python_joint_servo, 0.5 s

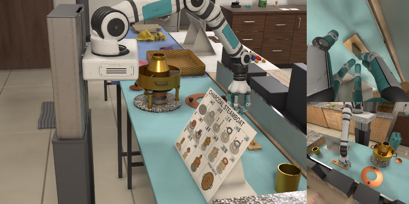R joints -24 71 69 -14 44 117, 651 216 92, 2 -17 -99, 12 -98 17, 66, tips 0 -84 146, 13 -4 146, 12 16 147, -12 16 146, -13 -5 147. Torso joints 860. Base. Camera 136 -1436 847, 6 92 -39, 100 -6 2
arm.servo_j([-0.415, 1.238, 1.203, -0.240, 0.760, 2.040])
arm.gripper.move(0.066)
arm.move_thumb(0.000, -0.084, 0.146)
arm.move_index(0.013, -0.004, 0.146)
arm.move_middle(0.012, 0.016, 0.147)
arm.move_ring(-0.012, 0.016, 0.146)
arm.move_little(-0.013, -0.005, 0.147)
torso.move(0.860)
base.move(0.000, 0.000, 0.000)

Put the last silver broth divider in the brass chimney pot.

arm.servo_j([-0.416, 1.287, 1.169, -0.245, 0.749, 2.038])
arm.move_thumb(0.000, -0.083, 0.146)
